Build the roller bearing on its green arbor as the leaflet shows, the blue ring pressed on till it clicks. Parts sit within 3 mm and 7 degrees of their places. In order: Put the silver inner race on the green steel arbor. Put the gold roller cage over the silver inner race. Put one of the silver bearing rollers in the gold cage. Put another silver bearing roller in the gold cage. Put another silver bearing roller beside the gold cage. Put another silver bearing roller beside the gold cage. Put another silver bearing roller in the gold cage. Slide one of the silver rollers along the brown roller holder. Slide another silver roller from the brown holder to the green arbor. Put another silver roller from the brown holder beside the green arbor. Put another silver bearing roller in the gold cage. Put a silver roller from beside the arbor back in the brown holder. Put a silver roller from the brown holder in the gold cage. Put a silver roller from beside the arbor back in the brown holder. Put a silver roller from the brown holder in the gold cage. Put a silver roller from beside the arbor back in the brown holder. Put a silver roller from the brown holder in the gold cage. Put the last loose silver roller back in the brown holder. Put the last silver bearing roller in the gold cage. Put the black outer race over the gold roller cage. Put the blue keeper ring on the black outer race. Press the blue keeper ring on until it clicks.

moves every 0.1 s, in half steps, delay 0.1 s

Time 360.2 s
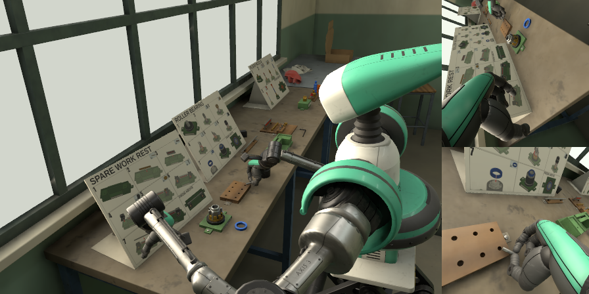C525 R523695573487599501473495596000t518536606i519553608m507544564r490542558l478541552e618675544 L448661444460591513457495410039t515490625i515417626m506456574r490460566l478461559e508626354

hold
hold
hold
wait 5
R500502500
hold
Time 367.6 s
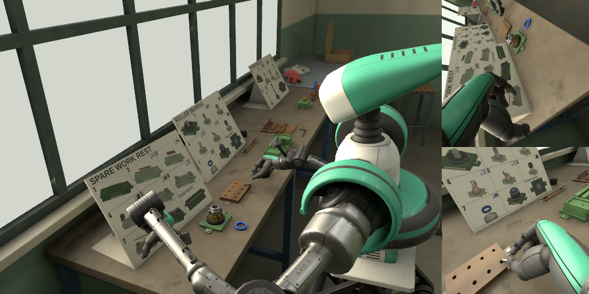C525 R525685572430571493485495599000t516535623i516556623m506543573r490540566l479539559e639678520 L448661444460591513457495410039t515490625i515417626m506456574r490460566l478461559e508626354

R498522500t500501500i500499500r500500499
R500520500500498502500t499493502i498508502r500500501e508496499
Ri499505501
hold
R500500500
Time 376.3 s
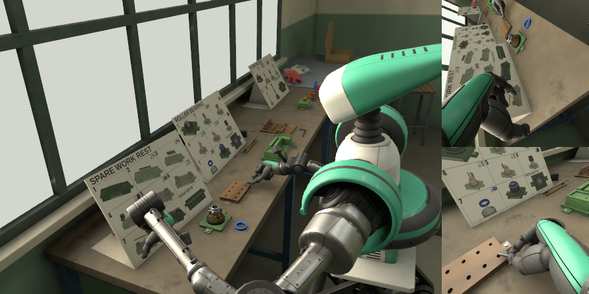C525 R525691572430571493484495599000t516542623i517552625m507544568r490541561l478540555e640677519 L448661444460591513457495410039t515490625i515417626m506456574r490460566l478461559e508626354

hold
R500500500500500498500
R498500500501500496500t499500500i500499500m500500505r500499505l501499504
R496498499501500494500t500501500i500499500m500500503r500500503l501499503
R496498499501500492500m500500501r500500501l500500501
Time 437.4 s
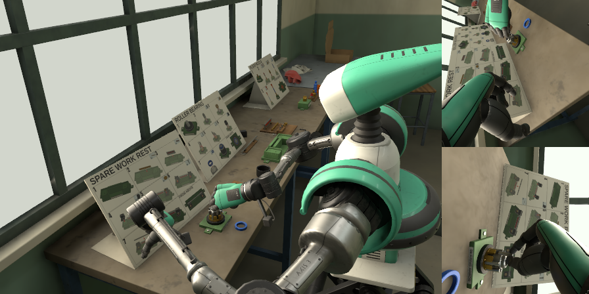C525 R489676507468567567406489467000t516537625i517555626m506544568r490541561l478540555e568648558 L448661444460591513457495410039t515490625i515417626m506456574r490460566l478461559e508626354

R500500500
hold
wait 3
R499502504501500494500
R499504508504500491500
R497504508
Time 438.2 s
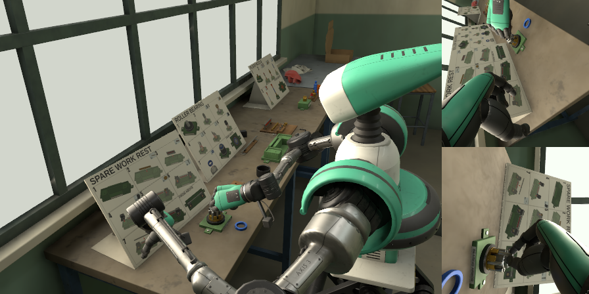C525 R489678508470567568406491467000t516537625i517555626m506544568r490541561l478540555e568647558 L448661444460591513457495410039t515490625i515417626m506456574r490460566l478461559e508626354

R497504506501500496500
hold
R502500500500500500500
hold
hold
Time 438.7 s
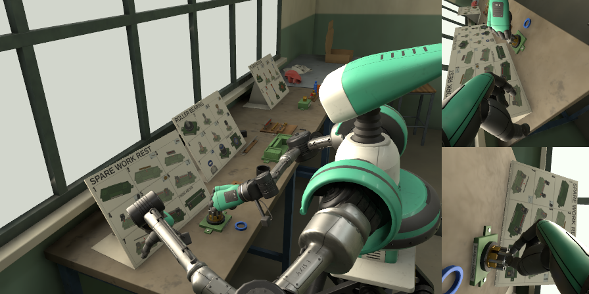C525 R488678509471567568406494466000t516537625i517555626m506544568r490541561l478540555e568647558 L448661444460591513457495410039t515490625i515417626m506456574r490460566l478461559e508626354

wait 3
R500500500
hold
R500502500
hold
R500502500
R500502500
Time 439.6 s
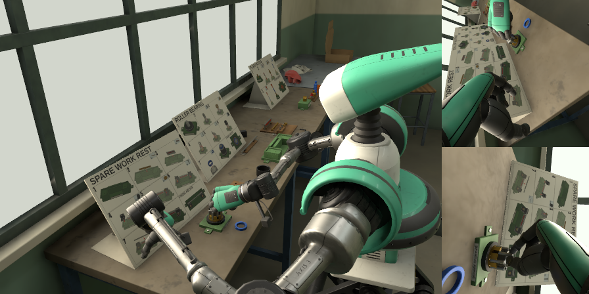C525 R488679509471567568406494466000t516537625i517555626m506544568r490541561l478540555e568648558 L448661444460591513457495410039t515490625i515417626m506456574r490460566l478461559e508626354

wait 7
R502500500
hold
R502502500
R500502500
R500502500
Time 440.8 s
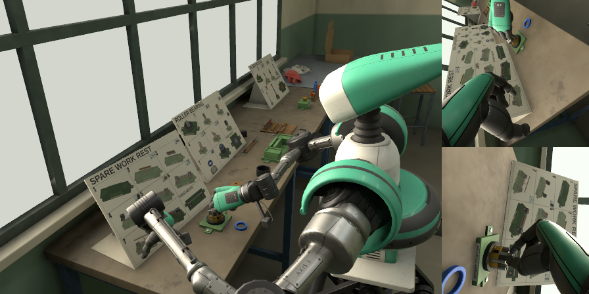C525 R489680509471567568406494466000t516537625i517555626m506544568r490541561l478540555e568648558 L448661444460591513457495410039t515490625i515417626m506456574r490460566l478461559e508626354

R500502498t500506498i500495499
hold
hold
hold
hold
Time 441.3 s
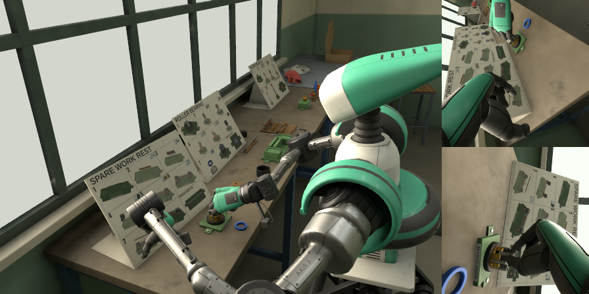C525 R489680508471567568406494466000t516538624i516556626m506544568r490541561l478540555e568648558 L448661444460591513457495410039t515490625i515417626m506456574r490460566l478461559e508626354

hold
R500498500t500503499i500497499
R500496500t500501500i500499500
Rt500499500i500501500
R500496500t500498500i500502500
R500494500t500498500i500502500
R502492500t500497500i499503500
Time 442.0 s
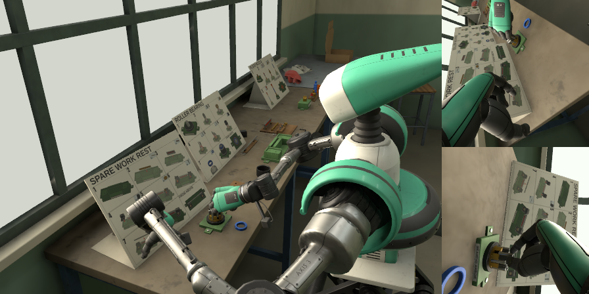C525 R489679508471567568406494466000t516536625i516558626m506544568r490541561l478540555e568648558 L448661444460591513457495410039t515490625i515417626m506456574r490460566l478461559e508626354

R502486500t500496500i499505500m500500502r500500502l500500501
R500478500i500504499m500499503l500499503
R503466494m500499504r500499503
R506458489m500499503r500500502l501499503
R504462487m500500502r500500502
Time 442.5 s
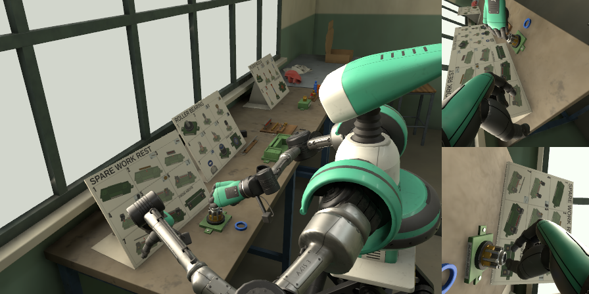C525 R489672507471567568406494466006t516532625i516562625m506543572r490540564l478539559e566646558 L448661444460591513457495410039t515490625i515417626m506456574r490460566l478461559e508626354

R504474489m500501502r500500502
R503486492
hold
Ri500499500
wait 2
Rt499499500i499502501m500500501
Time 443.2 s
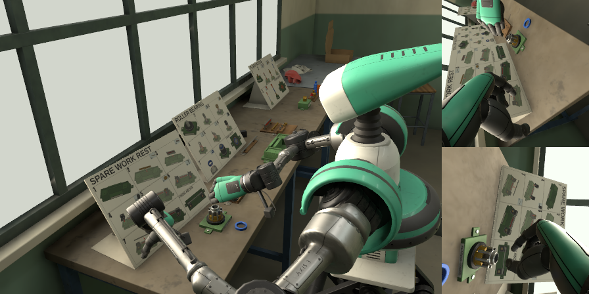C525 R490669506471567568406494466006t516532625i516562626m506544574r490540566l479539560e565645557 L448661444460591513457495410039t515490625i515417626m506456574r490460566l478461559e508626354

Rt499490502i500513503m499501512
Rt499474502i501527502m498513534
Rt500464499i504532499m498542546
Rt501468497i507529496m500553536
Rt501480496i507518496m502546514
Rm502525501
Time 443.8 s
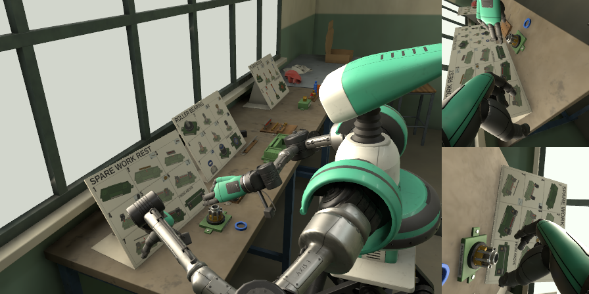C525 R490669506471567568406494466079t515496625i519598626m504581624r490540566l479539560e565645557 L448661444460591513457495410039t515490625i515417626m506456574r490460566l478461559e508626354

hold
hold
hold
hold
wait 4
R504500511495506503500t500511501i500496500m500494500
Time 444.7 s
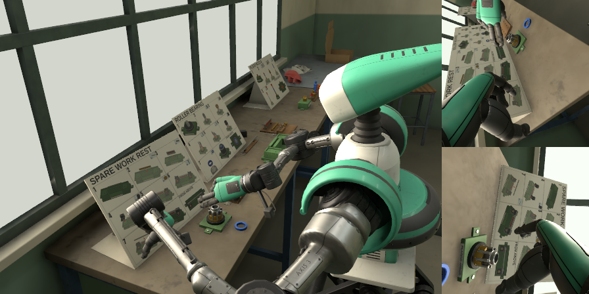C525 R490669506471567568406494466096t515488623i524603625m506606625r490540566l479539560e565645557 L448661444460591513457495410039t515490625i515417626m506456574r490460566l478461559e508626354

R511500526491512506500i500490500m500489500
R526502549484524511500t499509501i500491500m500488500e540502528
R538504570475534516500t499506500i500494498m500495500
R545504586468542521500i500499499m500496500
R548506594465546522500t500505501i500501500
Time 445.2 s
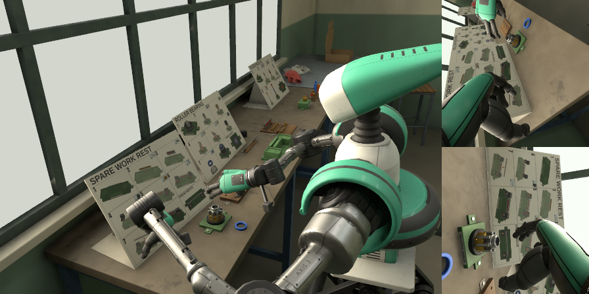C525 R497670520478576561403479492076t515502624i523591625m506594625r490540566l479539560e578647564 L448661444460591514457495410039t515490625i515417626m506456574r490460566l478461559e508626354

R551506597465546522500t500501500i501500500e592492539
R551506599465548522500i500499500e595482536
R551504599465548522500t500499500i500499500e596474530
R551506599465548522500e595466525
R553508599465548522500e594456521
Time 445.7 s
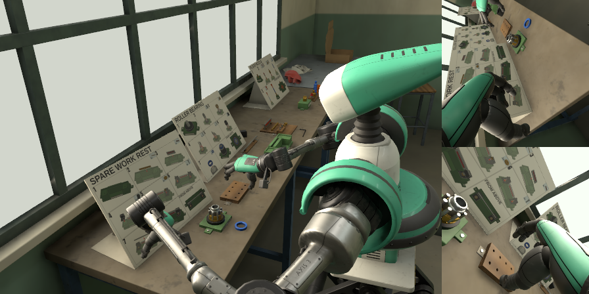C525 R510672543483589543414466537074t515502624i524591625m506592625r490540566l479539560e598644572 L448661444460591514457495410039t515490625i515417626m506456574r490460566l478461559e508626354

R553506599465548522500e592442517
R553506597465546522500
R553508597465548522500
R553508597465548522500
R553506599464548522500
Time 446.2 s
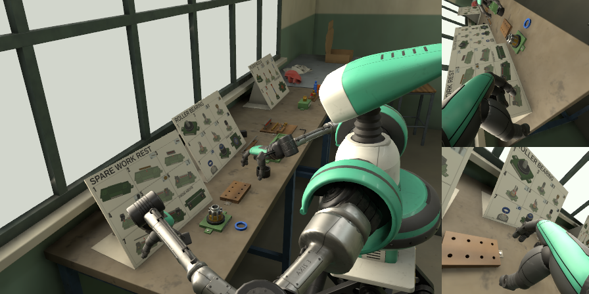C525 R524674568478595521447470579075t515502624i524591625m506592625r490540566l479539560e623628575 L448661444460591514457495410039t515490625i515417626m506456574r490460566l478461559e508626354

R555508599464546522500
R553510597465546522500
R547516586470542519500
R540524568475534514500
R525532541484520509500
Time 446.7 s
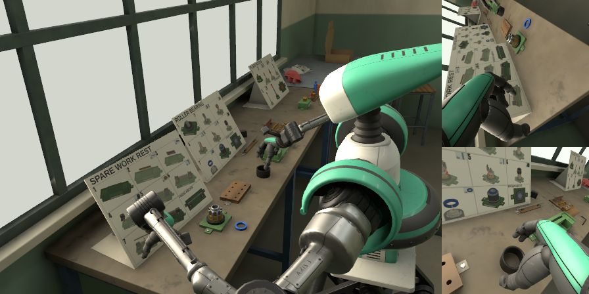C525 R537678594464593502490494599075t515502624i524591625m506592625r490540566l479539560e638606571 L448661444460591514457495410039t515490625i515417626m506456574r490460566l478461559e508626354

R511532518493510505500
R503522505
hold
hold
hold
hold
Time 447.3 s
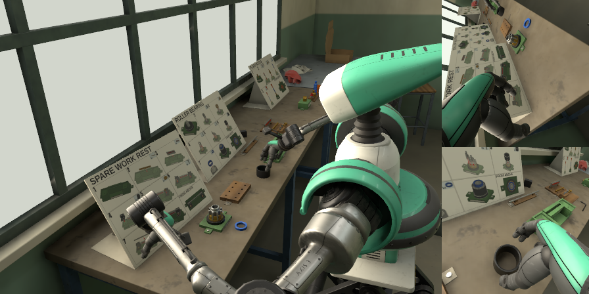C525 R539683596462592501494497600074t515502624i524591625m506592625r490540566l479539560e638607571 L448661444460591513457495410039t515490625i515417626m506456574r490460566l478461559e508626354

R496506499t500502500i500497500m500497500
R492516499i500498500m500498500
R494524501t501509500i500495500m500495500r500500498l500500498
R498528502t501500500i500499500m500499500r499500500l499500500
R500526500t500507500i500495500m500495500r500500499l500500499
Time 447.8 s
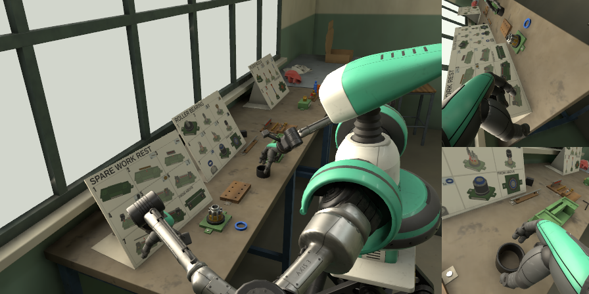C525 R537688596462592501494497600065t515508625i524587625m506588625r490540565l479539559e636610572 L448661444460591513457495410039t515490625i515417626m506456574r490460566l478461559e508626354

R502518500t500499500i501500500m500499500r500500501l500500501
Ri500501500
Ri500502500
Rm500501500
Rt500504500i500495500m500495500
hold
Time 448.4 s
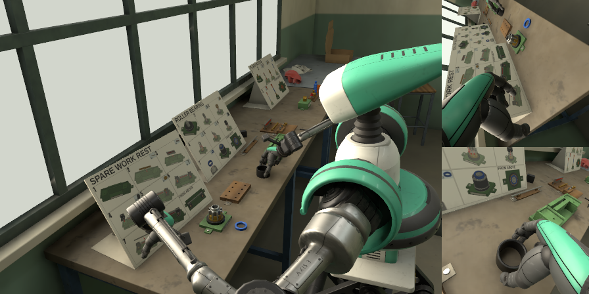C525 R538690596462592501494497600063t515508625i524586625m506586625r490540566l478539560e635611573 L448661444460591513457495410039t515490625i515417626m506456574r490460566l478461559e508626354

R500500500t500504500i500495500m500495500
Rt500504500i500495500m500495500
Rt500504500i500495500m500495500
Rt500503500i500499500m500499500
Rt500512499i499496500m500497499r500500498l501500498
Rt501519497i499492499m500493498r500500497
Rt501520497i499490499m500491498r500500497l501501497
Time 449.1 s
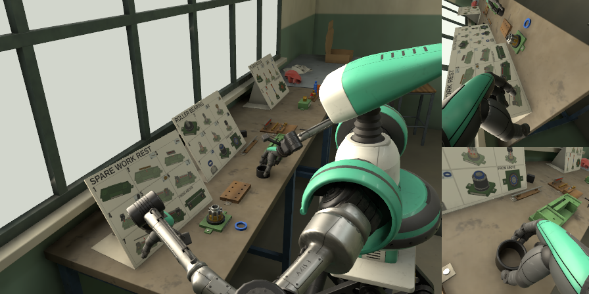C525 R538690596462592501494497600055t515512625i524581626m506581625r490540565l479539559e635611573 L448661444460591513457495410039t515490625i515417626m506456574r490460566l478461559e508626354

Rt501521497i499488499m500489498r500500497
R500496500r500500497l501500498
R500490500r500500497l500500498
R500476500r500500497l500500498
R500458500
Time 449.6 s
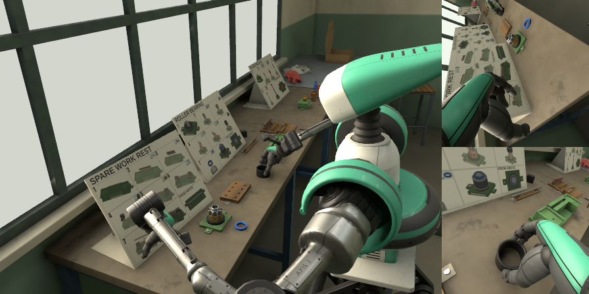C525 R538688596462592501494497600052t515513624i524580626m506579625r490540560l479540554e636610572 L448661444460591513457494410039t515490625i515417626m506456574r490460566l478461559e508626354

R495444493500498500500t502521497r500501497l500501498
R489434482500494500500
R475440459500488500500
R459454434500480498500r499501499l500501498
R446466415500476500500
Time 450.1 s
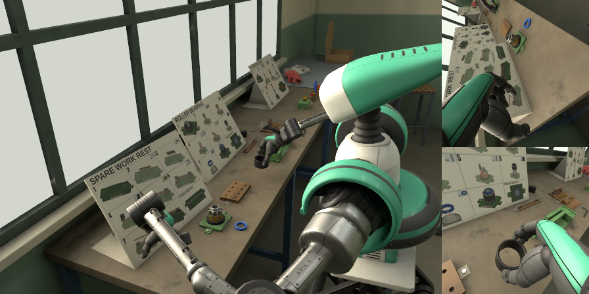C525 R532674588462593498486497599052t515513624i524580626m506579625r490541557l478541552e637608572 L448661444460591513457494410039t515490625i515417626m506456574r490460566l478461559e508626354

R443470410500474500500
R443474408500474500500r500502499
R442474408500474500500
R442478408500472500500e439562513
R442482408500472500500
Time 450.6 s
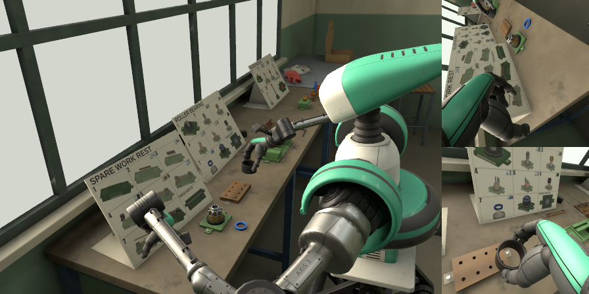C525 R517667563464593489463497593052t515513624i524580626m506579625r490543556l478542551e624623576 L448661444460591513457494410039t515490625i515417626m506456574r490460566l478461559e508626354

R440488408500472500500
R440494406500474502500
R440500406500474502500
R442506406500474500500
R442510408500472500500
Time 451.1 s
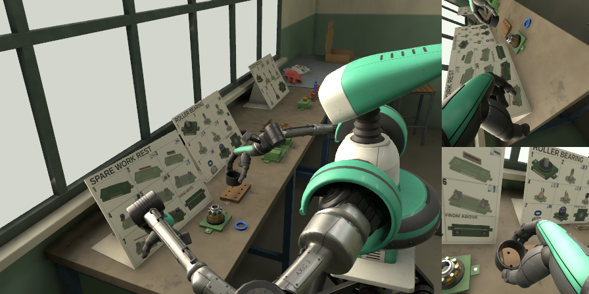C525 R501667538468593481441497581052t515513624i524580626m506579625r490543556l478542551e602640574 L448661444460591513457494410039t515490625i515417626m506456574r490460566l478461559e508627354

R442512408500472500500e420534473
R445512413498476502500t503521496e428526473
R451512424498478502500e438520472
R465518445500484500500
R483524470500492502500
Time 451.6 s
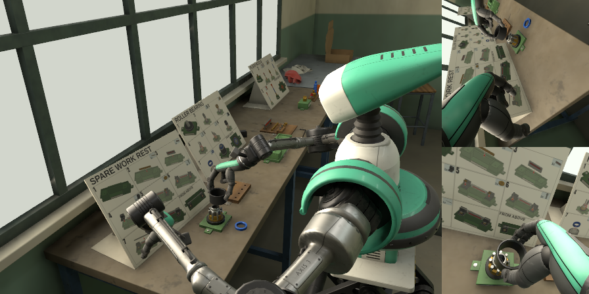C525 R489670518473593474426497567052t516513624i524581626m506579625r490543556l478542551e586646568 L448661444460591513457494410039t515490625i515417626m506456574r490460566l478461559e508626354

R496520489
R500510500
hold
hold
hold
R502502500
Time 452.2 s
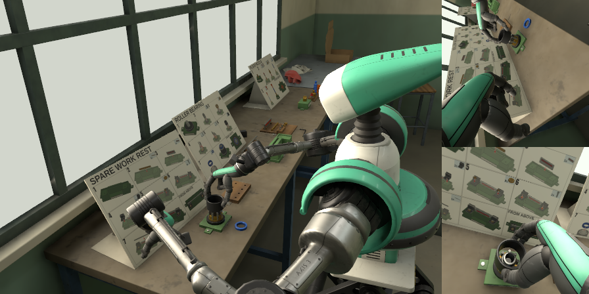C525 R487674515473593474425497566052t516513624i524581626m506579625r490543556l478542551e584648566 L448661444460591513457495410039t515490625i515417626m506456574r490460566l478461559e508626354

R502506502502498498500
R499508504
R499508504
R500508502
R500510500t501521497
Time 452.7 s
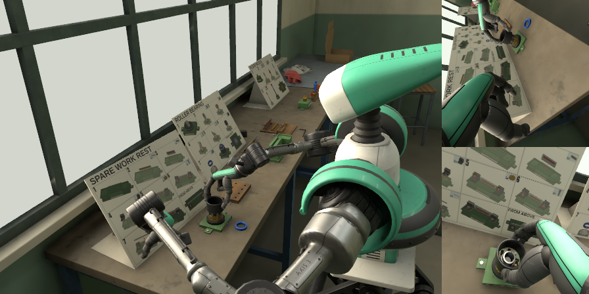C525 R487676516474593475424497565052t516513624i524581626m506579625r490543556l478542551e584649566 L448661444460591513457495410039t515490625i515417626m506456574r490460566l478461559e508626354

R500510500
R502508500
hold
hold
hold
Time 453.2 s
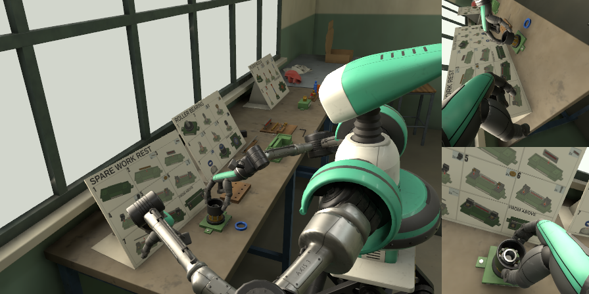C525 R487678516474593475424497565052t516513624i524581626m506579625r490543556l478542551e585650566 L448661444460591513457495410039t515490625i515417626m506456574r490460566l478461559e508626354

hold
R500508500
R500518500
R500524498
R500524498
R500520498
R500512500
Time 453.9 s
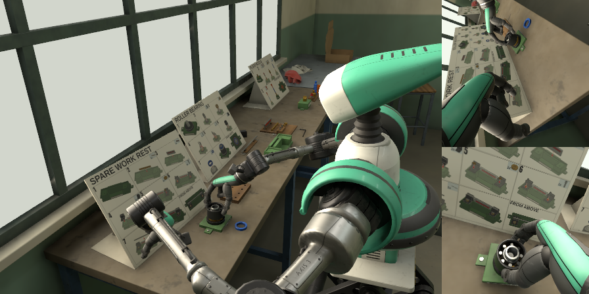C525 R487683516474593475424497565052t516513624i524581626m506579625r490543556l478542551e586651565 L448661444460591513457495410039t515490625i515417626m506456574r490460566l478461559e508626354

R500504500
hold
hold
Li500499500m500500501
Lt500505501i501493501m500499512r500501505l501501501
Rt500521497i498488498 Lt500513500i503485500m499491531r499499525l502503513
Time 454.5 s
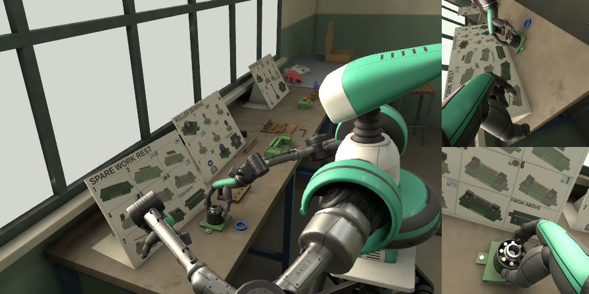C525 R487685516474593475424496565052t516513624i524581626m506579625r490543556l478542551e586652565 L448661444460591513457495410041t515492625i515414626m506457578r490460568l479461560e508626354

Lt500518499i505483499m498462546r497473550l499491538
Lt500516498i505487499m498441536r498439547l493459546
Li503493498m499450516r499441525l492436526
Li501497499m500476501r500468504l493449504
Lm500492499r500486498l500478495
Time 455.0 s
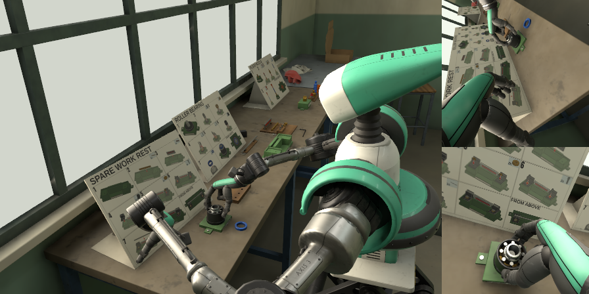C525 R487685516474593475424497565052t515513624i523580625m506579625r490543556l478542551e586652565 L448661444460591513457495410096t515512623i521397625m504397626r488401623l471404607e508626354

Lr500492499l501492496
Ll501495497
Lm500499500
hold
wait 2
Rt500518498i499490499m501492499 L510502510498502498500t500494501i500501500m500502500r500502500l500502501
